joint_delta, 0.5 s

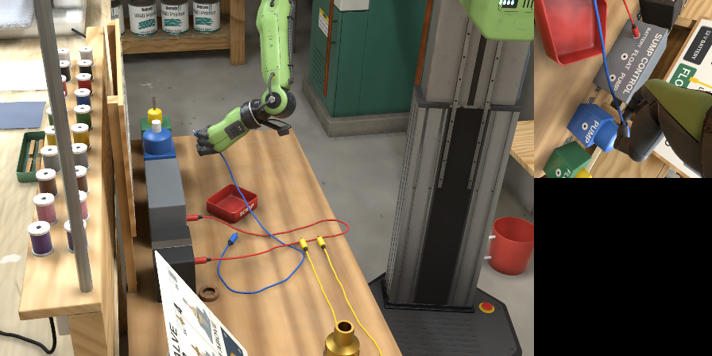R joints -56 72 96 -71 50, 122 -675 146, -60 -70 -38, 80 -51 -33, 2, tips 18 35 107, 19 59 109, 7 45 63, -10 43 56. Torso joints 827. Base. Camera 1554 -467 949, -84 -3 -53, -5 100 2

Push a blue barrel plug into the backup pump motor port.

R472508495546474498t503521485i504480484m500500500r500500500 B500500501
